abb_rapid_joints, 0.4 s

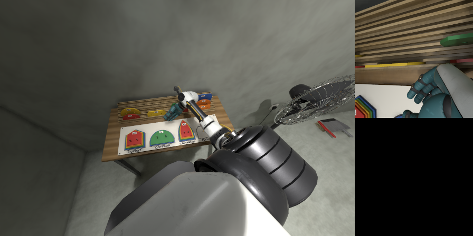R joints 12 28 84 63 -78 63, 474 -265 70, -1 92 -38, 56 -31 -77, 18, tips 15 30 124, 21 63 125, 4 64 126, -13 68 122, -27 66 110. Torso joints 427. Base. Head -37 55. Camera 53 -48 727, 46 -35 -82, -60 -80 0
MoveAbsJ [11.8,27.7,84.5,62.6,-77.9,63.0], vmax, fine, tool0;
g_MoveTo 18.5;
Set_thumb [14.8,30.0,124.4];
Set_index [20.9,63.3,125.5];
Set_middle [3.5,63.6,125.5];
Set_ring [-12.8,67.5,122.1];
Set_little [-27.4,65.7,109.5];
Set_torso [426.9];
Set_base [0.0,0.0,0.0];
Set_head [-36.9,54.6];

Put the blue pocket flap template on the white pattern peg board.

MoveAbsJ [4.2,44.7,89.7,74.7,-62.8,52.2], vmax, fine, tool0;
g_MoveTo 18.3;
Set_thumb [14.8,30.1,124.4];
Set_index [20.9,63.2,125.5];
Set_middle [3.5,64.2,124.7];
Set_ring [-12.2,63.7,121.9];
Set_little [-27.5,65.8,109.5];
Set_base [-0.1,0.0,0.0];
